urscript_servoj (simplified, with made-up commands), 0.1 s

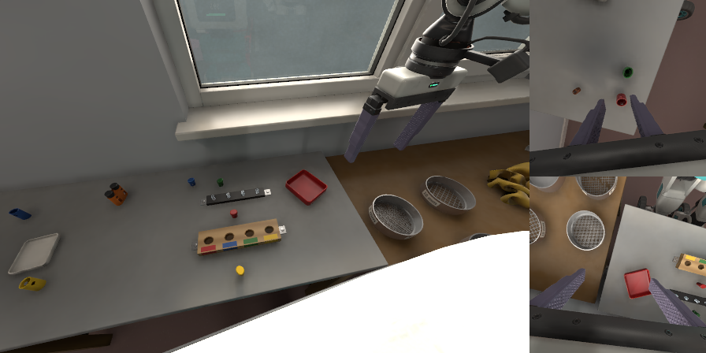R joints -13 118 23 115 -62 85 -147, 364 -362 224, 0 0 -100, 0 100 0, 128. L joints 88 75 -96 37 -84 85 -111, 373 735 65, 0 0 -100, -95 -30 0, 50. Torso joints 327. Base. Camera 144 -23 493, 62 -19 -76, -30 -95 0
right: servoj([-0.2271, 2.0664, 0.3990, 2.0085, -1.0764, 1.4872, -2.5677])
right: rq_move(0)
left: servoj([1.5387, 1.3078, -1.6669, 0.6432, -1.4685, 1.4873, -1.9350])
left: rq_move(156)
set_torso([0.327])
set_base([0.000, 0.000, 0.0000])

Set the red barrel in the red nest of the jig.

right: servoj([-0.2277, 2.0677, 0.3996, 2.0087, -1.0759, 1.4869, -2.5671])
left: servoj([1.5236, 1.3091, -1.6697, 0.6415, -1.4637, 1.4792, -1.9471])
